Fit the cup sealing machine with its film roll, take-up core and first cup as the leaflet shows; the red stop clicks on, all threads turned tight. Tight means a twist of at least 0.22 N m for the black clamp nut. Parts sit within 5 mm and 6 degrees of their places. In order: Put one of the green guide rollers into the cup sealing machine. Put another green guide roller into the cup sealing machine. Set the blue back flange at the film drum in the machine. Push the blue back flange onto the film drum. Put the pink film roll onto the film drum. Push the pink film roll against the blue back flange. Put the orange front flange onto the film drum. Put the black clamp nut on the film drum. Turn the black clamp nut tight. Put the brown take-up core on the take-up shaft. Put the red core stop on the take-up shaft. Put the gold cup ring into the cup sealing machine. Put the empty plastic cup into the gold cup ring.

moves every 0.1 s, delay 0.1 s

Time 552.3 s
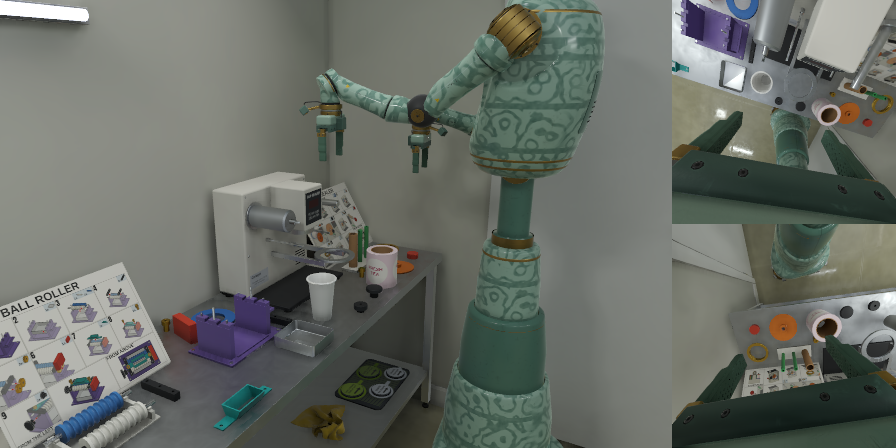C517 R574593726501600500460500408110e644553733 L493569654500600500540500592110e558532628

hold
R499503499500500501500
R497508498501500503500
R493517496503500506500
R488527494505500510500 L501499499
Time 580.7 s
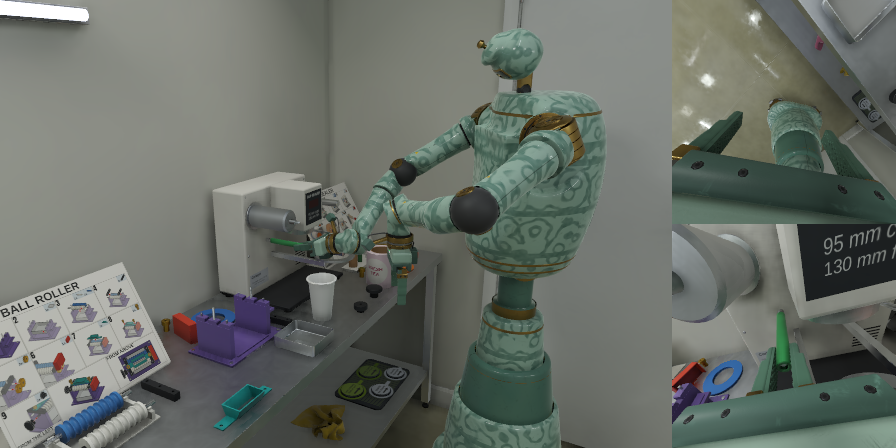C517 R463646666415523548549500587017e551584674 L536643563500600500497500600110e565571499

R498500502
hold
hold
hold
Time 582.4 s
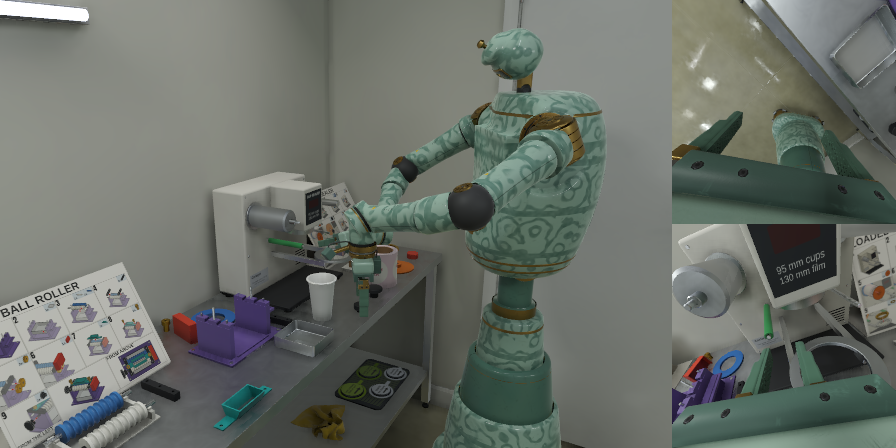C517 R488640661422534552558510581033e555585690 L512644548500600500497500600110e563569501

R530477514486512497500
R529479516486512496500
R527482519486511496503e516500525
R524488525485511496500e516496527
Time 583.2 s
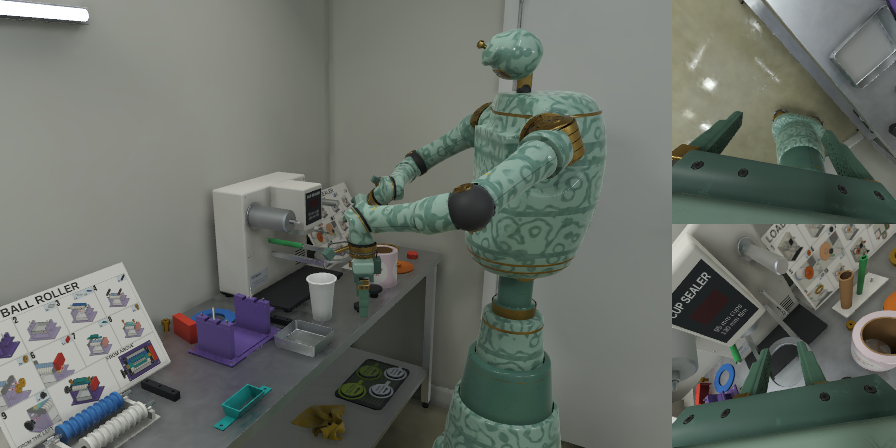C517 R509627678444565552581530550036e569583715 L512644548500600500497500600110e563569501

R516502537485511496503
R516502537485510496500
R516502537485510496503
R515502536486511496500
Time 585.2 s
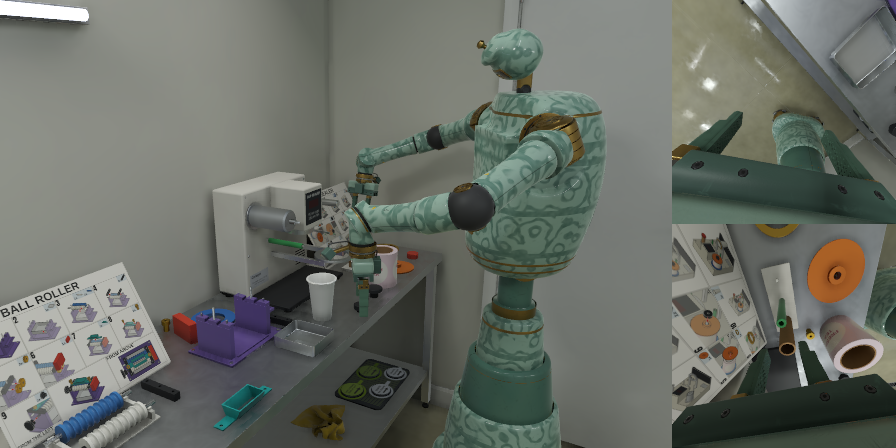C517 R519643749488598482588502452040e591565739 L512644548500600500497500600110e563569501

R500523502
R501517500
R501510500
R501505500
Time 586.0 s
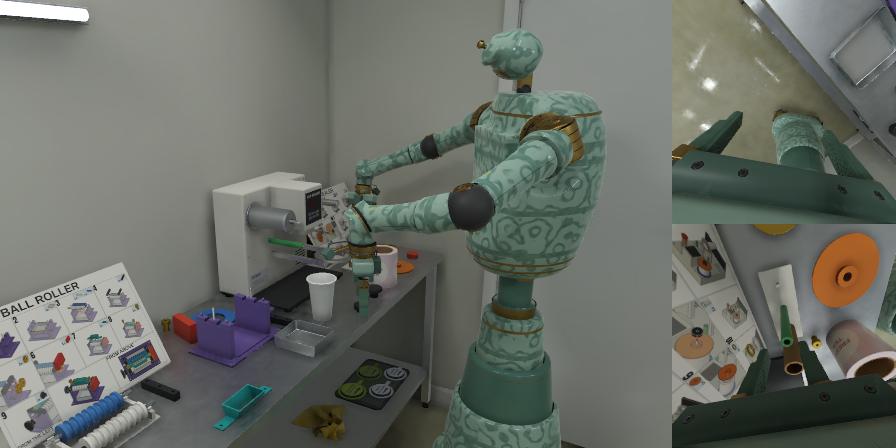C517 R519654751488597481587500450040e586572734 L512644548500600500497500600110e563569501

hold
R501500500
R501501499500500500496
R502503499
R502505498500499500497
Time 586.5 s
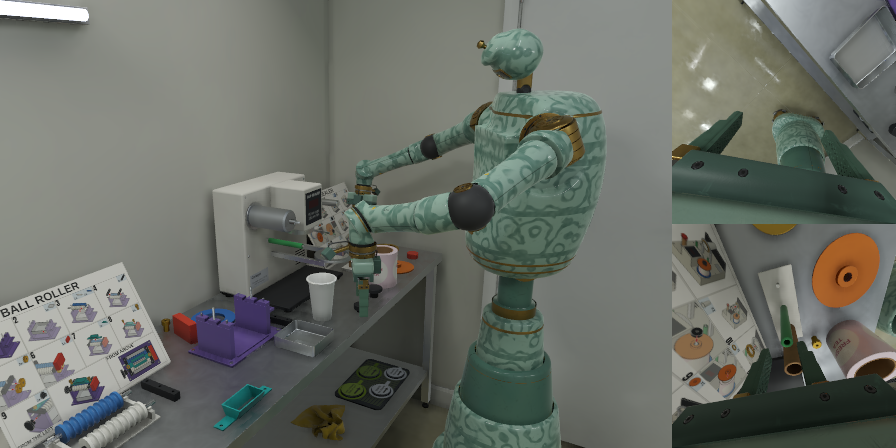C517 R519655751489597481587500450036e586572734 L512644548500600500497500600110e563569501

R502505498
R502505498
R502505499
R502505499499500500497
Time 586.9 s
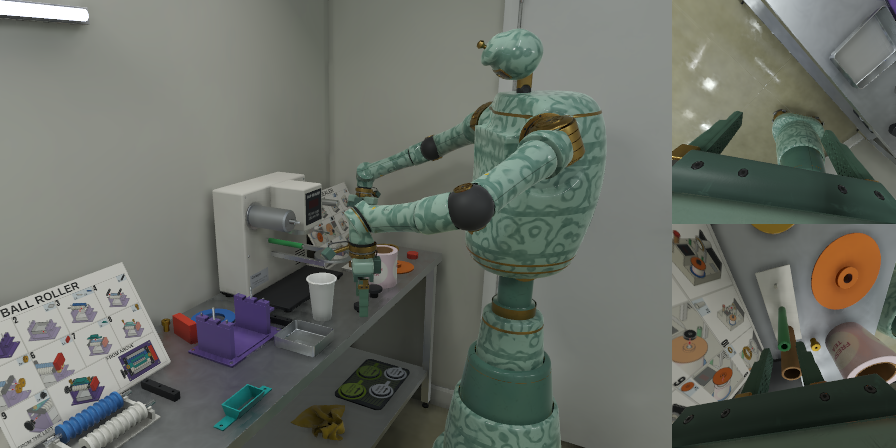C517 R520657750489597481587500451033e586573733 L512644548500600500497500600110e563569501

R501505499
R500505500
R500505500
R500505500
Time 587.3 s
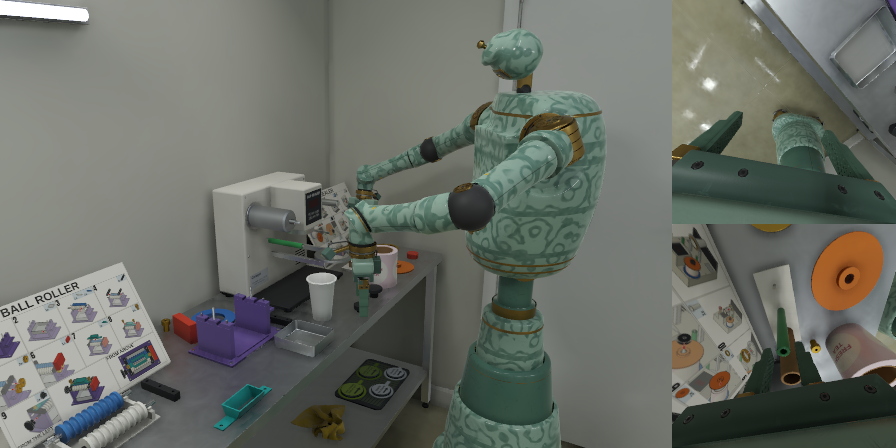C517 R520659750489597480587500451030e585575732 L512644548500600500497500600110e563569501

R501505500
R501505500501500500496
R501506500
R500506500
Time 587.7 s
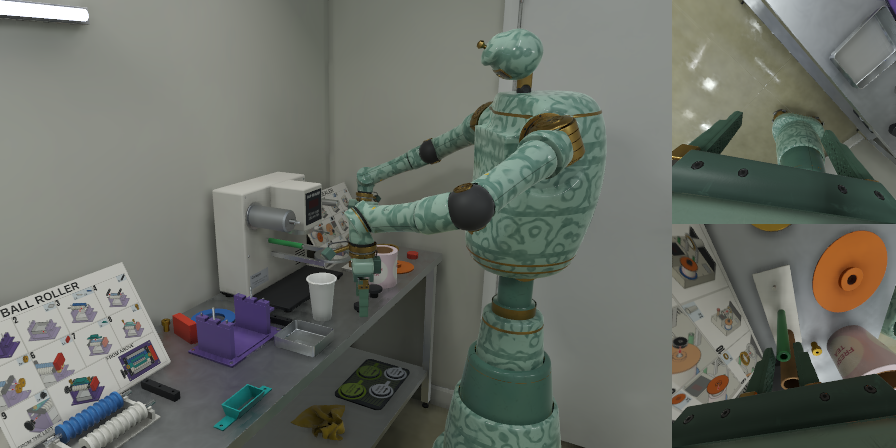C517 R520662750489597481587500451026e584576731 L512644548500600500497500600110e563569501

R500506500
R500505500
R500504499
R500502499
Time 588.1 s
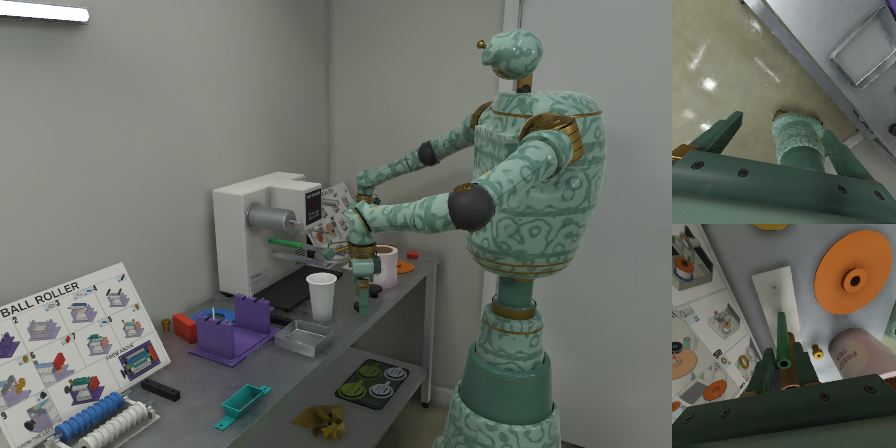C517 R520664750489597481587500451026e583578730 L512644548500600500497500600110e563569501

R501501500
hold
hold
R500499500500500500474
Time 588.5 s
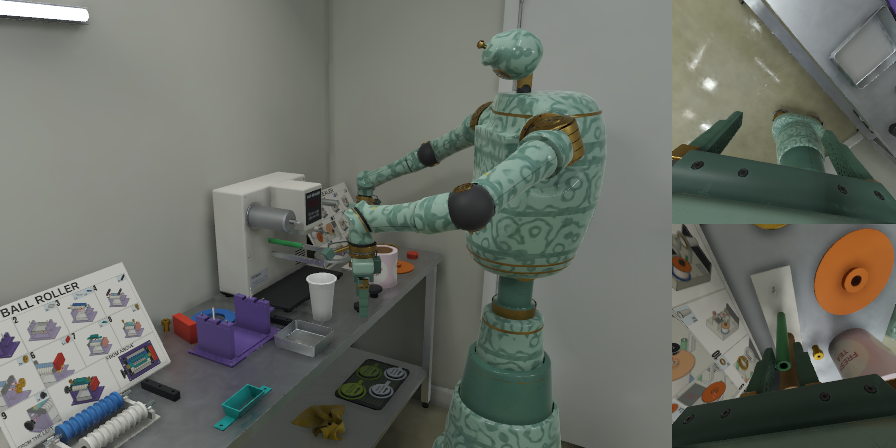C517 R520665750489597481587500451026e583578729 L512644548500600500497500600110e563569501

hold
hold
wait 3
R500496500
R501490500
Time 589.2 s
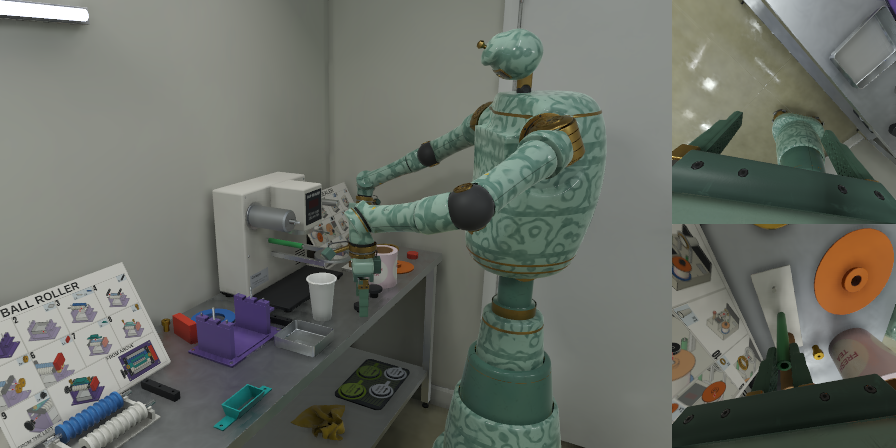C517 R520665750489597481587500451017e583578729 L512644548500600500497500600110e563569501

R501480500e508485512
R501471500e512479516
R503465497502498501500
R506465493504496501500
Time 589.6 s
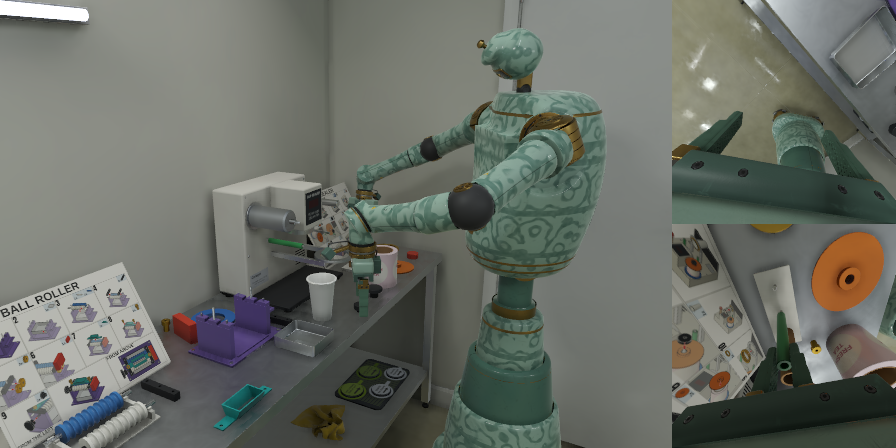C517 R520657750489598481587501451017e586573734 L512644548500600500497500600110e563569501

R510470489508494502500
R514477485511492503500
R516484481513490504500
R517487479513490504500
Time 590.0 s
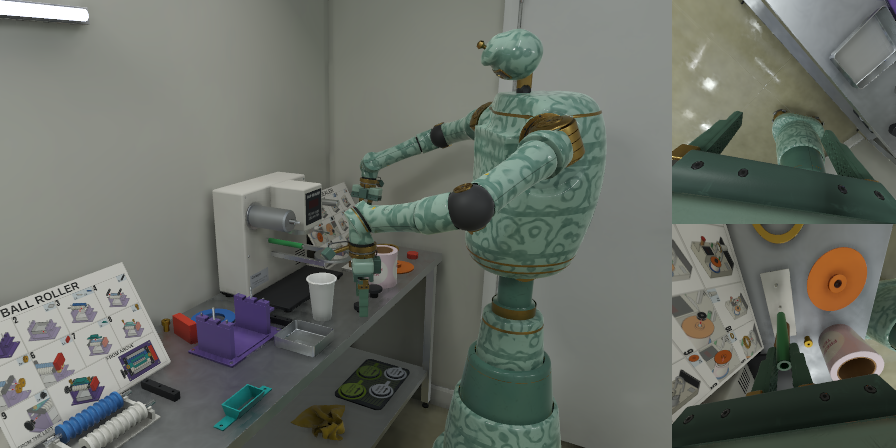C517 R524645746487599492591509458017e597561742 L512644548500600500497500600110e563569501

R517487479514489504500
R517487479514489504500
R517487479514489503500
R516488479515490503500
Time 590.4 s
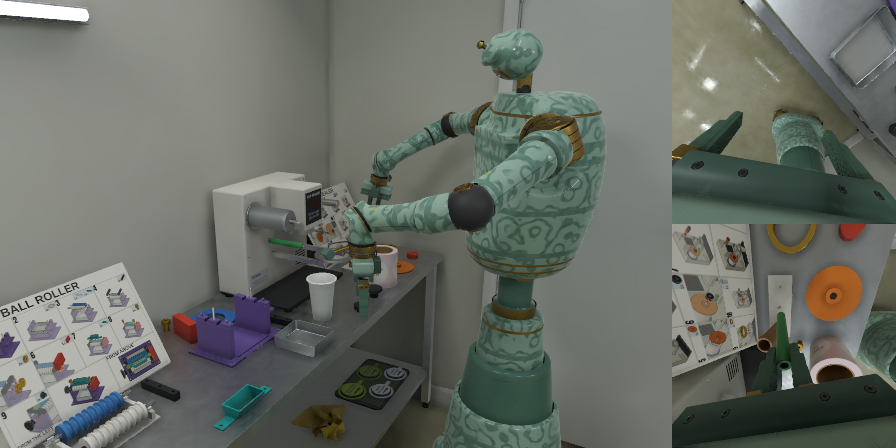C517 R531640737480598510595521476017e605553745 L512644548500600500497500600110e563569501

R514490478515490504500
R512491476515489504500
R509493475515489504500
R505496473515490504500
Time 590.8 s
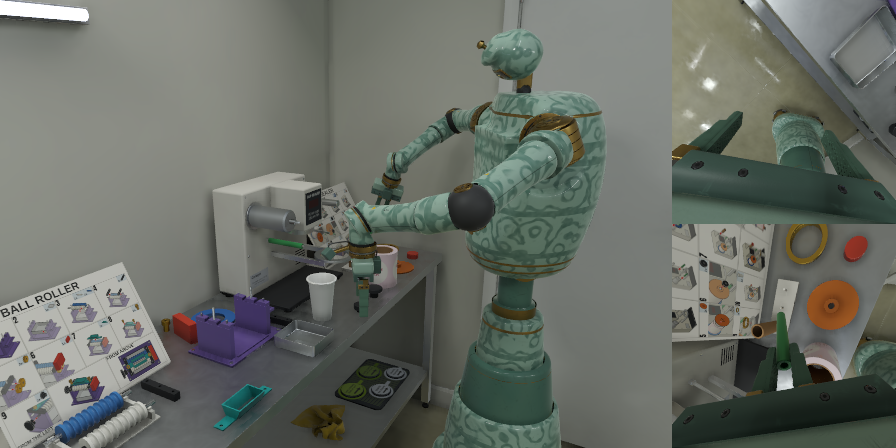C517 R538635728472592527595530497017e608550746 L512644548500600500497500600110e563569501

R503498472515490504500
R503498471515490503500
R502498470515490504500
R502498470515490504500
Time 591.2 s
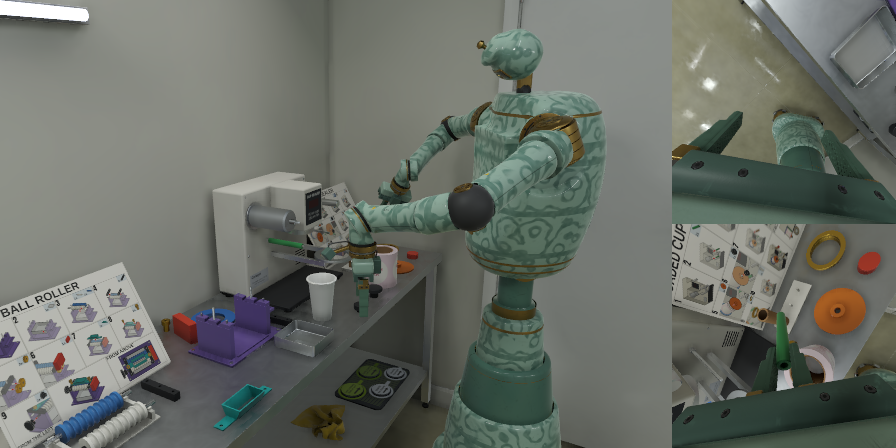C517 R539634716462583541592533519017e604558744 L512644548500600500497500600110e563569501

R502498470515489504500
R502497470515489504500
R502498470515490504500
R502497470515490504500e487534479
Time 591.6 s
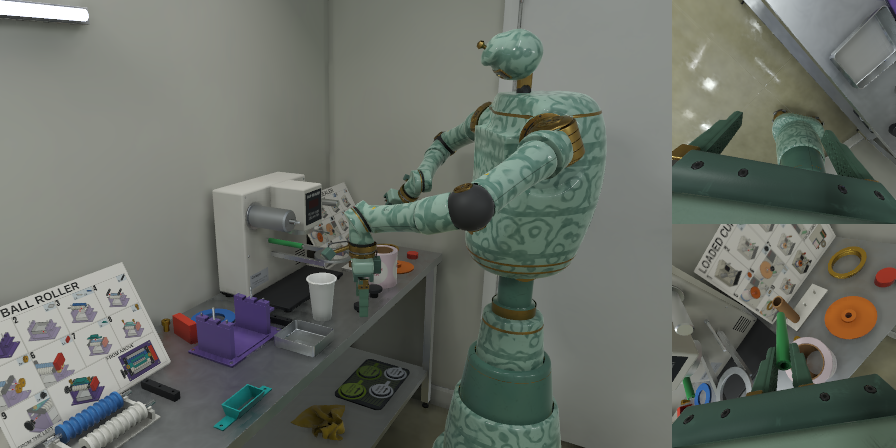C517 R540633704449570550585533540017e597572738 L512644548500600500497500600110e563569501

R502497470515490504500e489533477
R501498471516490505500
R497503475516489504500
R492507479515489504500
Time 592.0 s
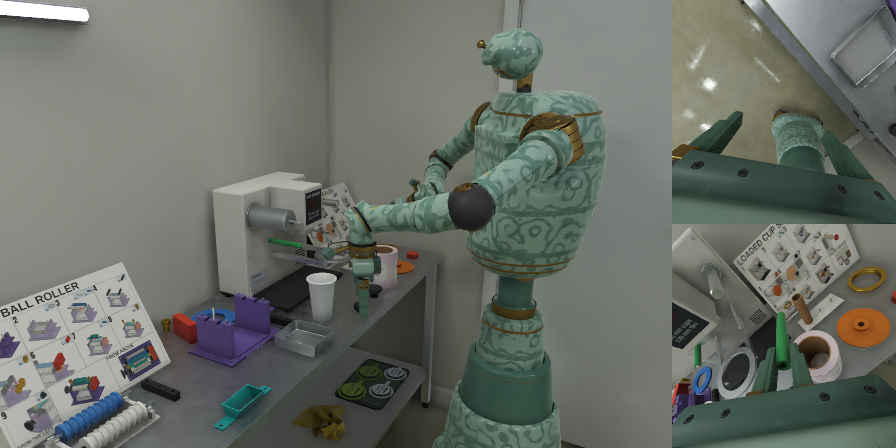C517 R541632691437555555576527559017e593587729 L512644548500600500497500600110e563569501

R485512485515489504500
R480516489515489504500
R478518491515489504500
R478518492514490504500
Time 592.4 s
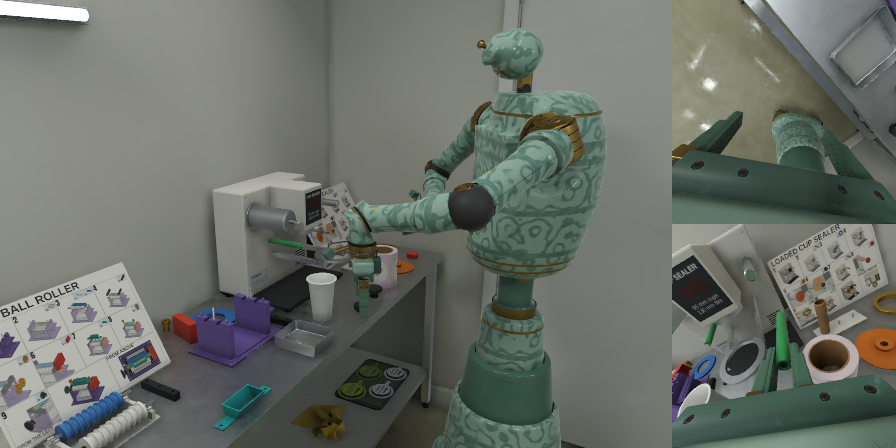C517 R535637684425538555564515576017e587593721 L512644548500600500497500600110e563569501

R476517495513490503500
R475514499511492502500e477494489
R475509504507494501500
R478505506504497501500
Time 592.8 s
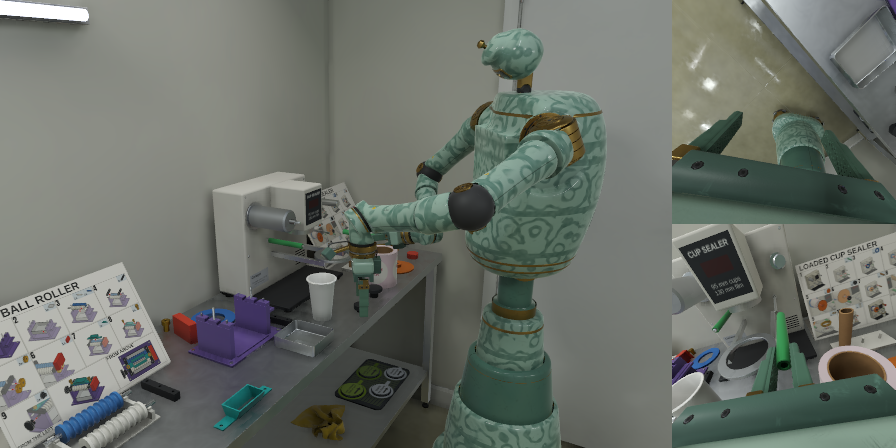C517 R525644682417523550552503585017e579593715 L512644548500600500497500600110e563569501

R484503507
R490501505500499500500
R496499503
R499499501500500500500
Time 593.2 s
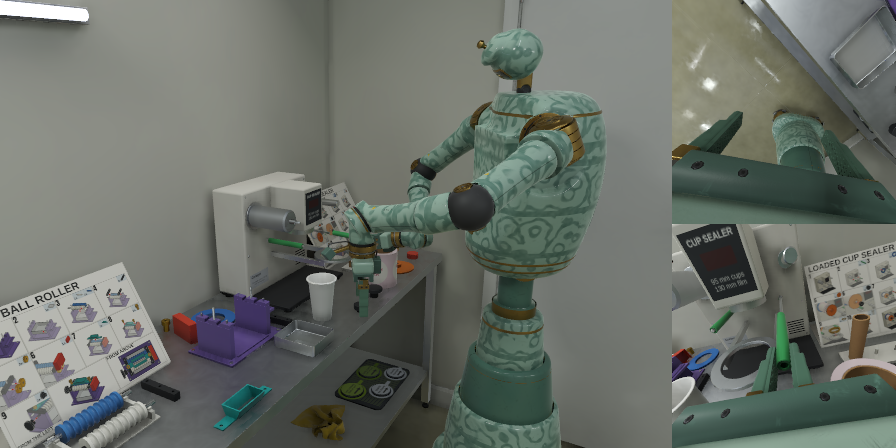C517 R517646684415520548549500587017e574590714 L512644548500600500497500600110e563569501

hold
hold
hold
R500500501
hold
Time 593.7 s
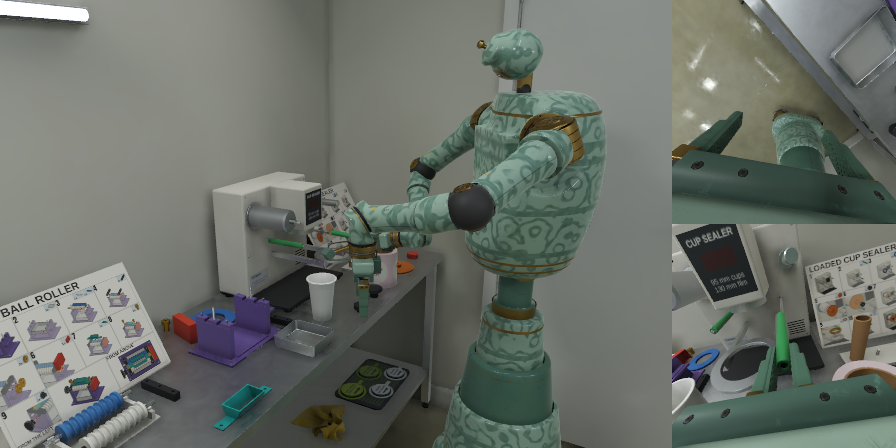C517 R517645684415521548549500587017e574590714 L512644548500600500497500600110e563569501

R499500502500500499500
R498500502
R497500503
R497501503499501499500
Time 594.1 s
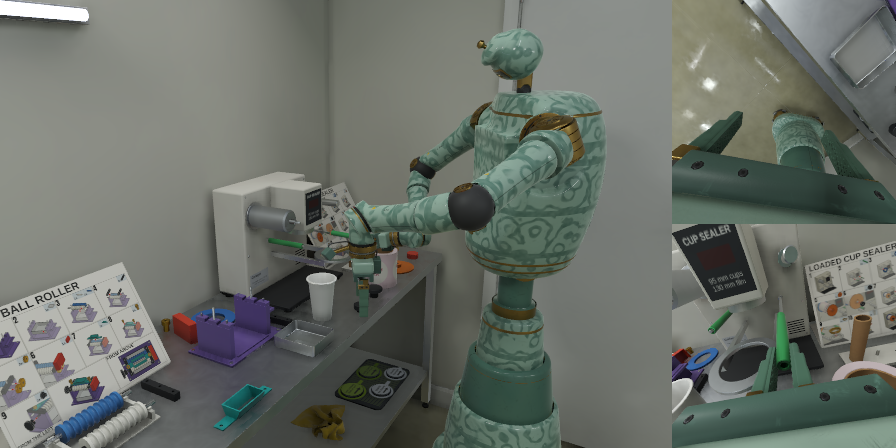C517 R516646685415521548549500587017e574589714 L512644548500600500497500600110e563569501

R496501503
R496500503
R496499502
R497499502
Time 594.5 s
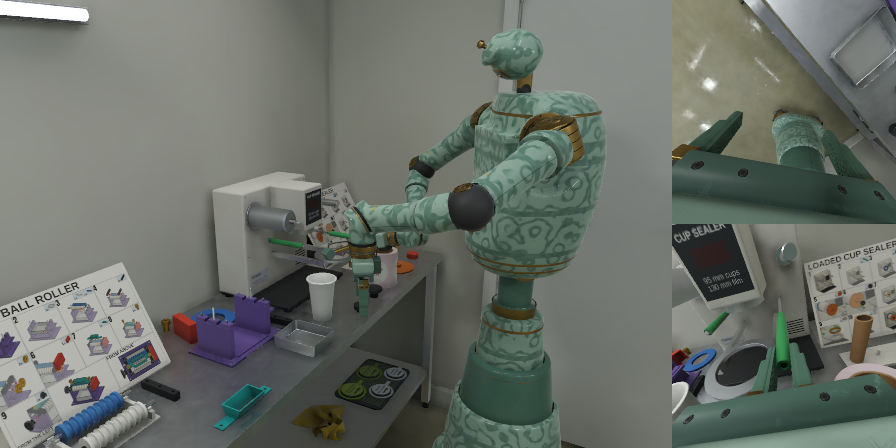C517 R514646686416523549550500587017e573588715 L512644548500600500497500600110e563569501

R497500503500500500500
R497500502
R498499501
R499499501
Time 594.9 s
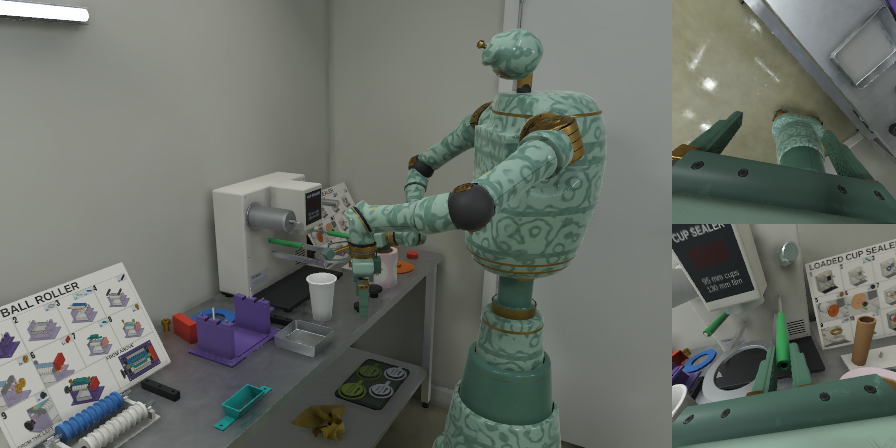C517 R513646687415522548549500587017e572588715 L512644548500600500497500600110e563569501

hold
hold
R500500500
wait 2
R497499502
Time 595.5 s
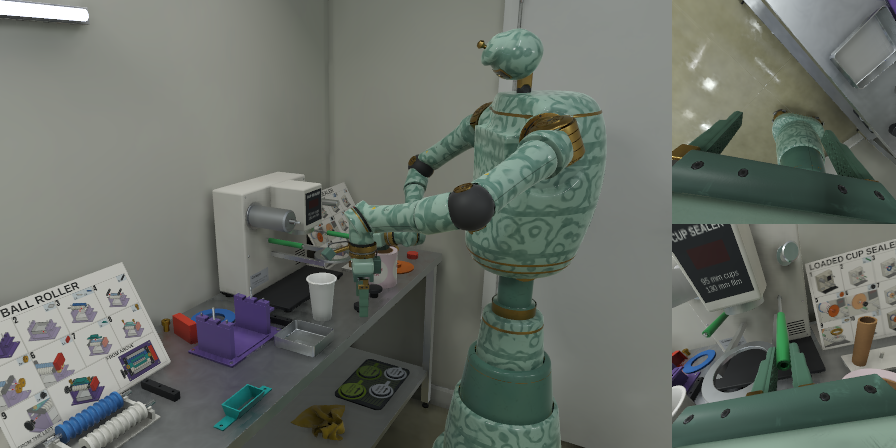C517 R512646687415522548550500587017e572587715 L512644548500600500497500600110e563569501

R492499505
R484499510
R478500513
R471500517e487486498
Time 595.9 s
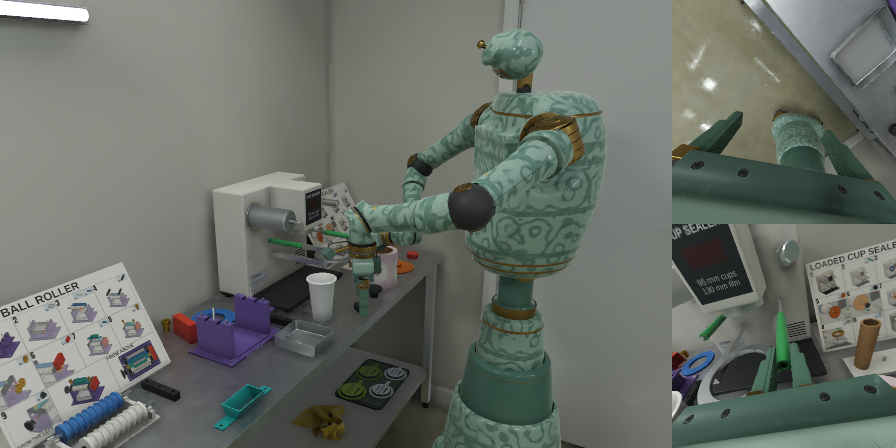C517 R509646689415522548550500587017e571586715 L512644548500600500497500600110e563569501

R468500519e486486497
R467499520e487487497
R468500519
R472500517
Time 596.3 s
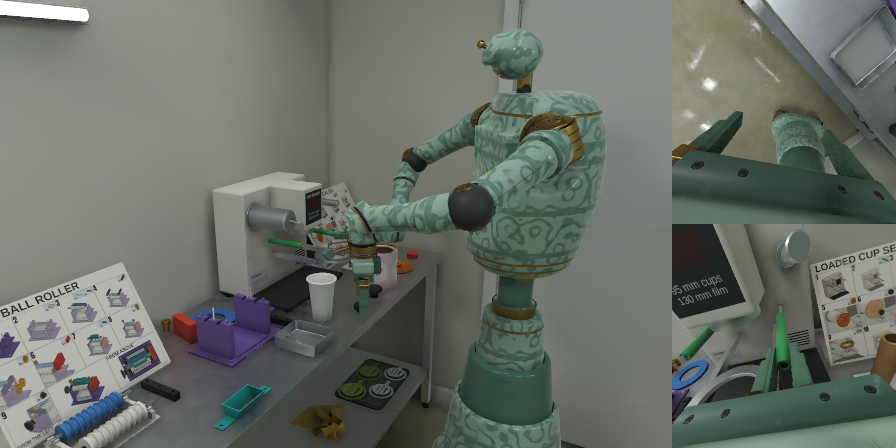C517 R494646698415522548550500587017e564580713 L512644548500600500497500600110e563569501

R478500513
R485500509
R489500507
R494500504
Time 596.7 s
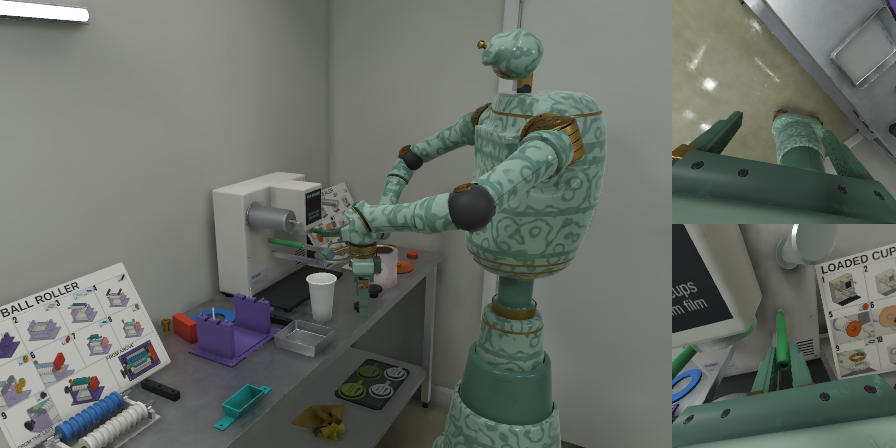C517 R485646703416522549550500587017e563579712 L512644548500600500497500600110e563569501

R497500502
hold
hold
hold
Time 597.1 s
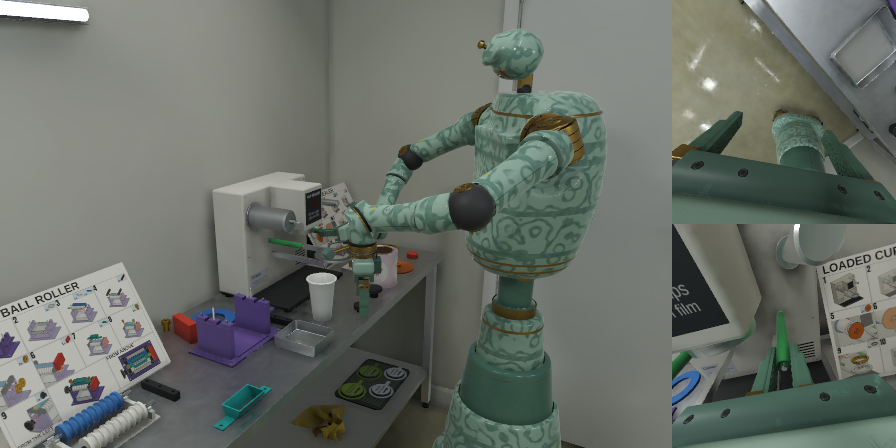C517 R484646703416523549550500587017e562578711 L512644548500600500497500600110e563569501

R500500500
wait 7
R500500500500500500516
hold
hold
hold
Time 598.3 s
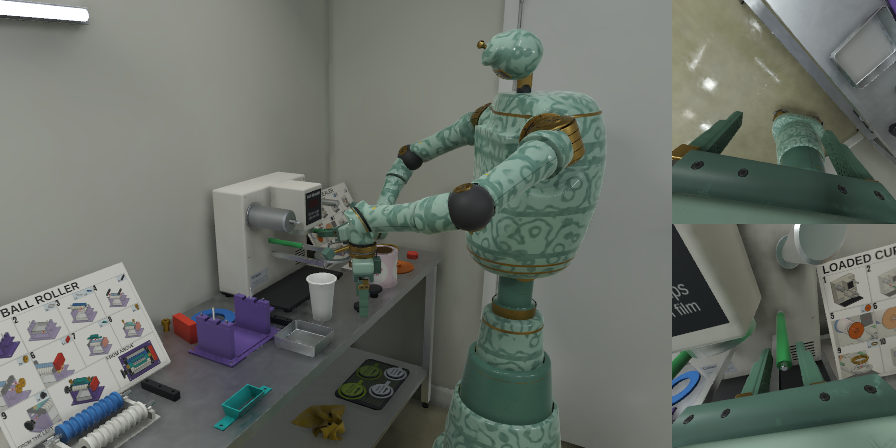C517 R484646703416523549550500587033e562578711 L512644548500600500497500600110e563569501

R501499500
R503499499
R508500496
R517500491
R526499485
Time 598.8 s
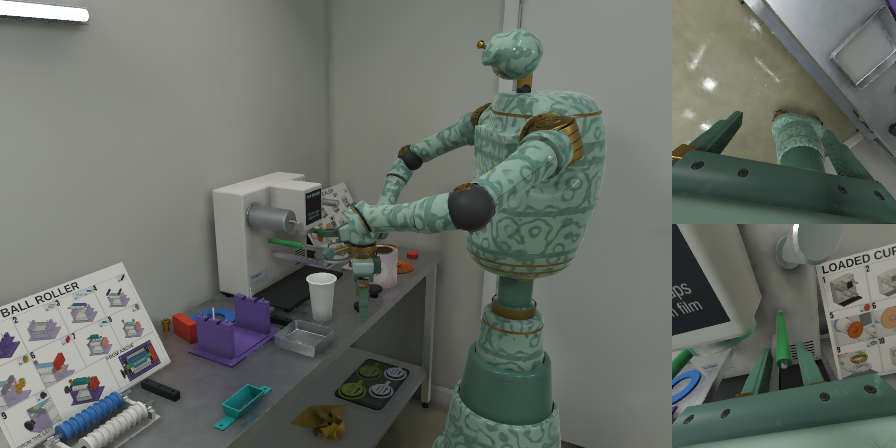C517 R485646703416523549550500587033e563579712 L512644548500600500497500600110e563569501

R532499481499500499500
R534500478498500497500
R529500477496500493500
R523500478494500490500e501495505
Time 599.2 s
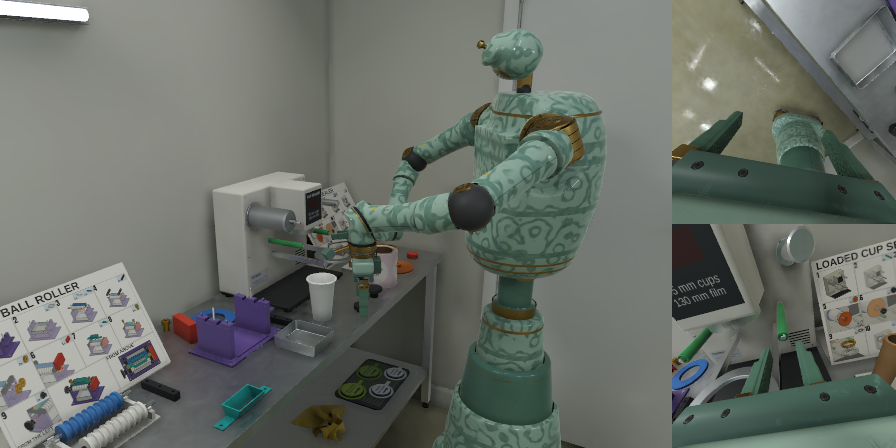C517 R498646695416526548550500587033e567581715 L512644548500600500497500600110e563569501

R519501479492500487500
R516501479492500485500
R514500479491500484500
R514499479491500484500
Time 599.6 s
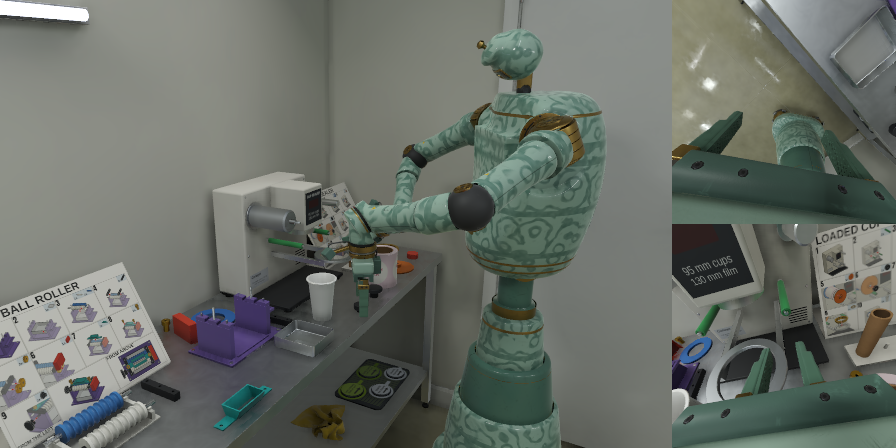C517 R506646686423545544550500587033e567578717 L512644548500600500497500600110e563569501

R515499479490500484500
R516500478490500484500
R516500478491500484500
R516499478491499484500
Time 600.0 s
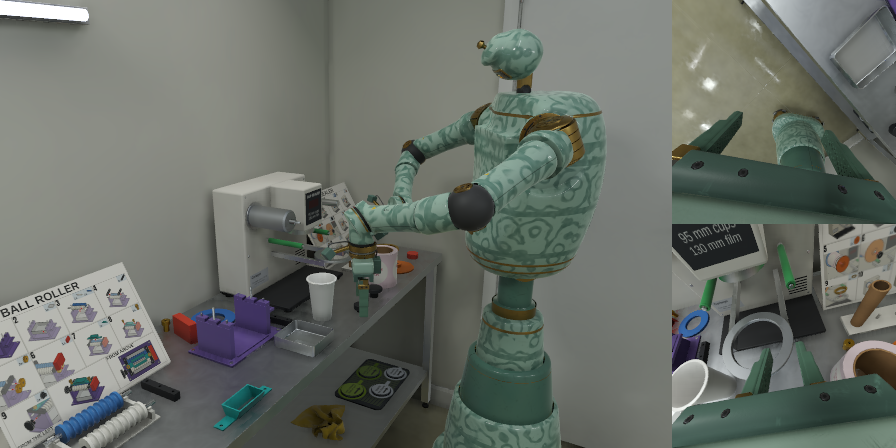C517 R513646677436567537550501587033e566575718 L512644548500600500497500600110e563569501

R515498479491500484500
R516498479491500484500
R516499478490500484500e493490498
R516499478490500484500
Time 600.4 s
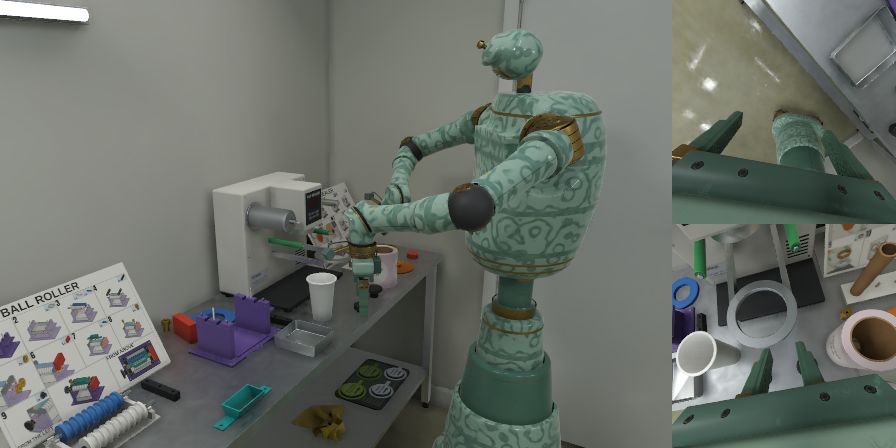C517 R520646668454584527550500587033e564572718 L512644548500600500497500600110e563569501

R516498478491500484500
R517497478491500484500
R517497478491500484500
R516497478491500485500
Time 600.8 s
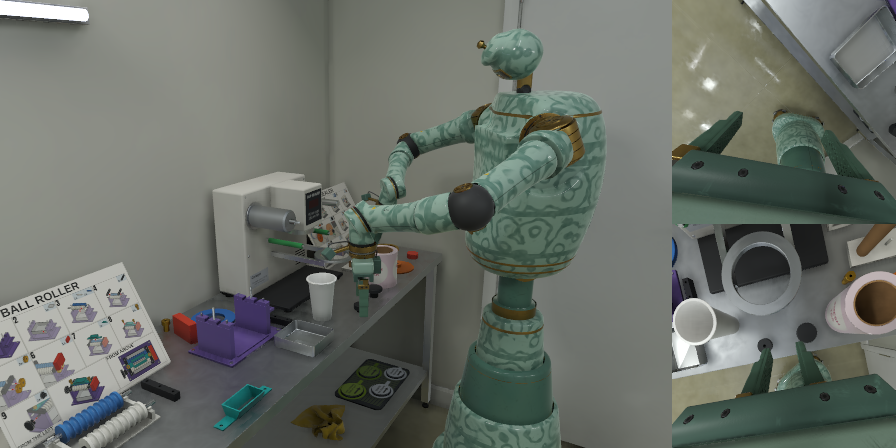C517 R527645659475596514550500587033e561569716 L512644548500600500497500600110e563569501

R515497481491500486500
R513497484492500488500
R509497488495500491500
R505498493497500495500
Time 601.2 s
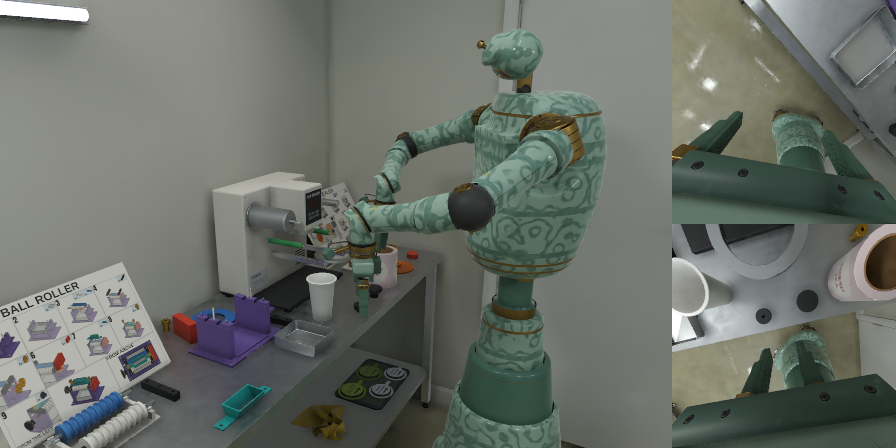C517 R533644650495600502550501587033e560568714 L512644548500600500497500600110e563569501

R502499497
hold
R501500500
hold
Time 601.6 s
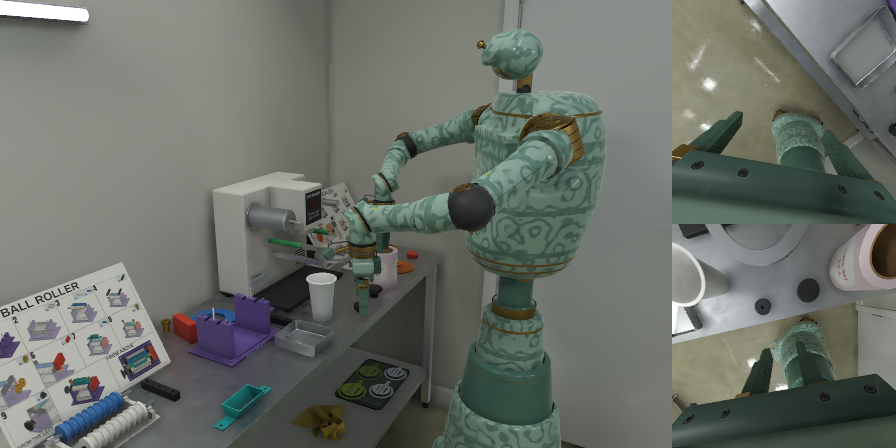C517 R534644648499600500550501587033e559568714 L512644548500600500497500600110e563569501

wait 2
Re499501501 L501499500e500502498
Re498503501 Le500504497
R501499500e497504502 L500499500e499505496
R500498500e497505502 Le498505496
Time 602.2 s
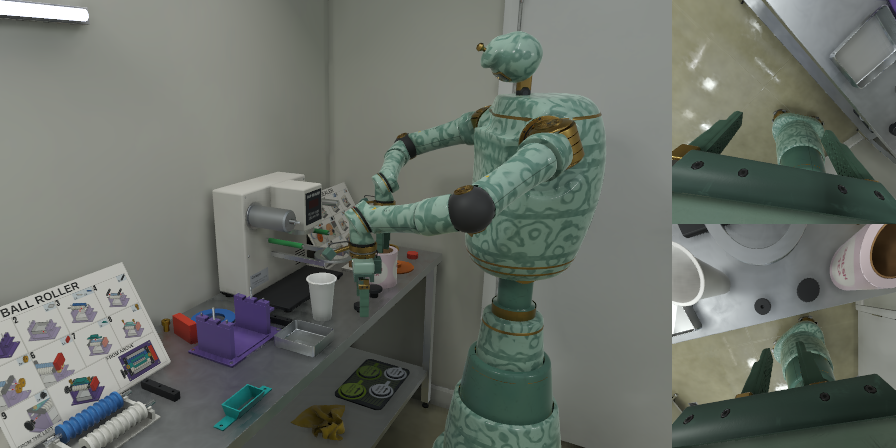C517 R535644648499600500550501587033e559569714 L513644548500600500497500600110e563570500

Re497507503 Le498507495
Re497508503 Le498508495
Re496508503 L500498500e498509495
Re495508503 Le498509494
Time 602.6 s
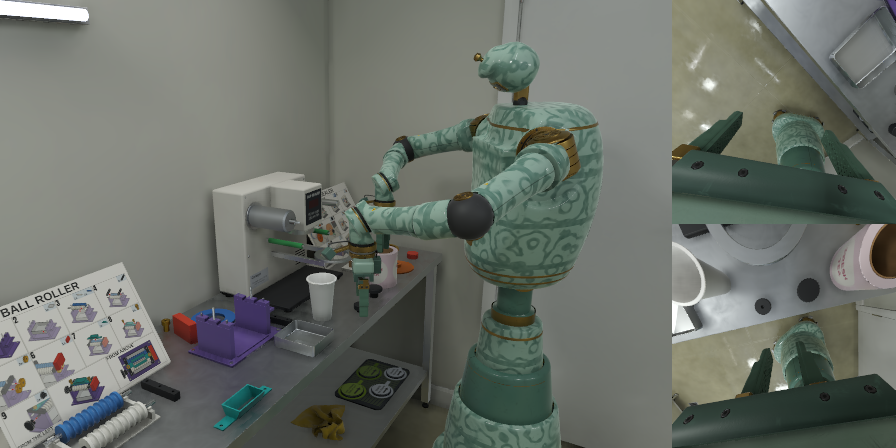C517 R534643648499600500550501587033e558572715 L512644548500600500497500600110e563573498

Re495509503 Le497510494
Re495510503 Le497511495
R501499500e495509503 Le497511495
Re495509503 Le497510495
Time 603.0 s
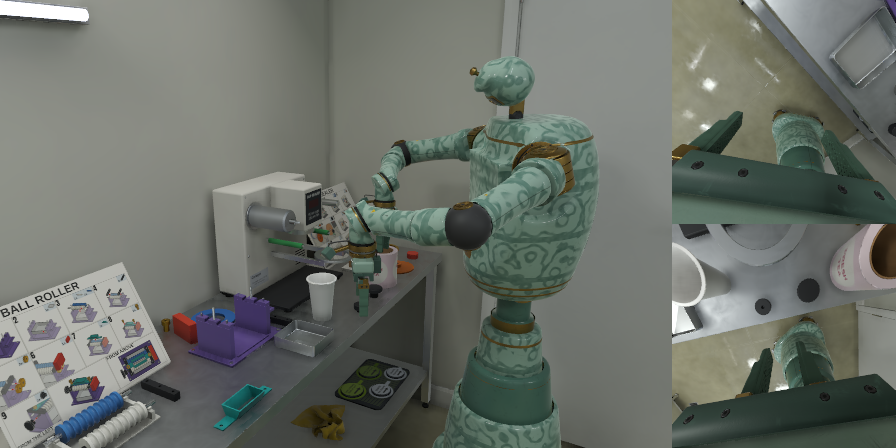C517 R534643648499600500550501587033e556576717 L512643548500600500497500600110e561577496

Re495509502 Le497510495
Re495508502 Le497510496
Re495508502 Le497510496
Re495508502 L500500500e496509496
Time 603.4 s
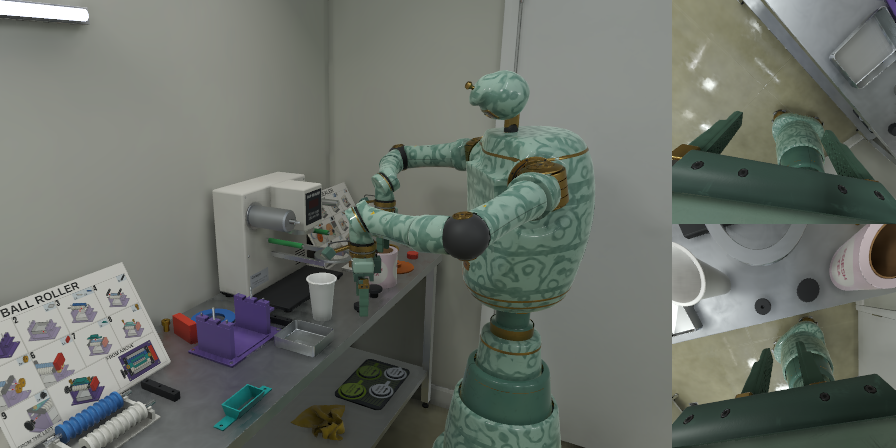C517 R534643648499600500550501587033e554579718 L512643548500600500497500600110e560582494

Re494509501 Le496510496
R501501500e495507501 Le497509497
Re496505501 L500500500e498507497
Re497504500 Le498505498
